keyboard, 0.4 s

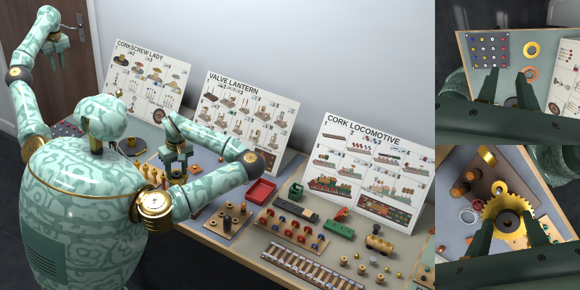R -118 1172 1375, 0 100 0, -86 0 -50, 48. L -621 1015 1844, -1 100 -1, 75 1 66, 28. Base. Camera 1299, 1 60 80, 100 -2 0

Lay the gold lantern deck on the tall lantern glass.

R> a24 r55 w8 q6
